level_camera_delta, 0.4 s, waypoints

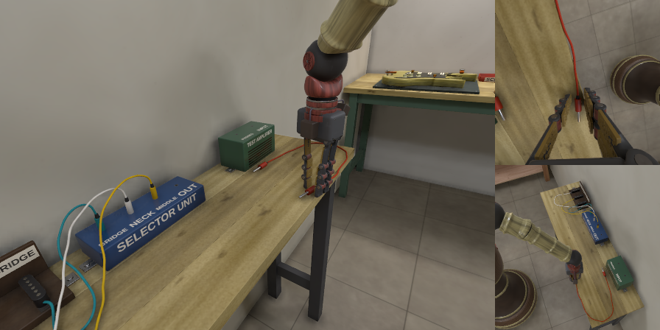R 142 340 556, -2 100 -1, 65 0 -76, 29. Base. Camera 360, -3 45 89, 100 6 0

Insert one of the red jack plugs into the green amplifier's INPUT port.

R501504499499500500471
